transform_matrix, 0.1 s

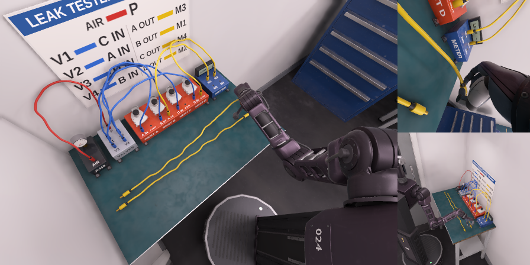R 224 -560 866, -43 -39 -81, 65 -76 2, 2, tips 14 29 90, 15 49 92, 6 36 55, -8 33 50, -17 31 46. Base. Camera 353 -13 1525, 5 -45 -89, -98 -19 4
matrix: 0.627 0.652 -0.428 0.224 0.521 -0.758 -0.392 -0.560 -0.580 0.023 -0.814 0.866; gripper: 0.002; thumb: 0.014 0.029 0.090; index: 0.015 0.049 0.092; middle: 0.006 0.036 0.055; ring: -0.008 0.033 0.050; little: -0.017 0.031 0.046
base: 0.000 0.000 0.000

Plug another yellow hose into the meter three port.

matrix: 0.726 0.531 -0.437 0.230 0.434 -0.847 -0.308 -0.562 -0.534 0.034 -0.845 0.879; gripper: 0.000; thumb: 0.017 0.048 0.077; index: 0.020 0.030 0.077; middle: 0.006 0.036 0.056; little: -0.017 0.031 0.047
